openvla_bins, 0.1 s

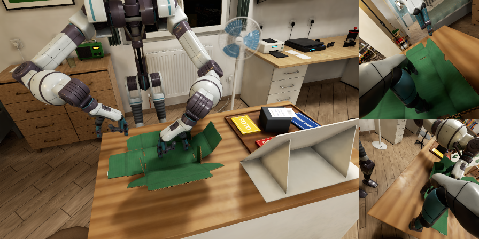R -305 65 913, -9 83 55, 97 -5 23, 65, tips 22 0 153, 22 116 154, 9 54 93. L -31 139 881, 4 82 58, 94 -22 24, 67, tips 21 3 153, 21 -115 155, 9 -54 91. Base. Camera 640, -5 -82 -57

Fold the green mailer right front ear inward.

128 128 128 128 128 128 139 128 128 128 128 128 128 128 128 128 128 128 128 128 128 128 142 128 128 128 128 128 128 128 128 128 128 128 128
